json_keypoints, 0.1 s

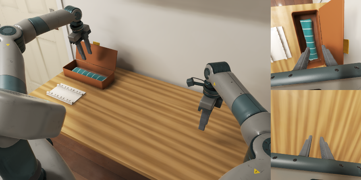R 692 1 102, 0 0 -100, 95 32 0, 29. L 576 748 159, 18 7 -98, 92 35 20, 45. Base. Camera 74 -306 778, 50 61 -61, 77 -64 -1
{"right": {"points": [691.8, 1.3, 222.3, 668.4, -6.3, 102.3, 715.0, 9.3, 102.3]}, "left": {"points": [554.0, 739.2, 277.1, 606.1, 759.1, 165.9, 546.2, 736.2, 153.0]}, "base": [0.0, 0.0, 0.000]}

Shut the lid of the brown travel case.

{"right": {"points": [691.7, 1.3, 222.4, 668.3, -6.3, 102.4, 714.9, 9.3, 102.4]}, "left": {"points": [573.1, 745.5, 328.5, 631.5, 767.9, 221.0, 572.4, 745.3, 204.2]}}
